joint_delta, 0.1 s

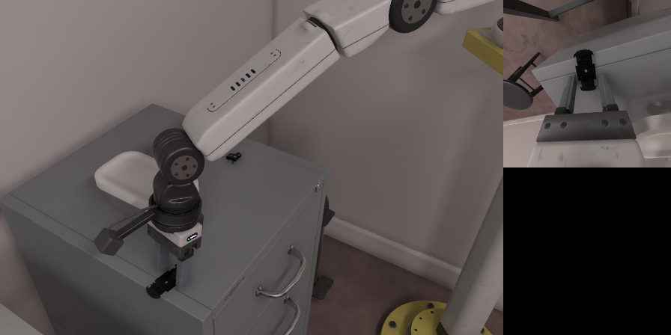R joints -14 89 33 5 49 -25, 743 168 795, 14 10 -98, 59 -81 0, 34. Camera 731 626 1332, -17 -77 -61, -98 22 1

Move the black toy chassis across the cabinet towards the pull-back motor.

R500500500500500500480
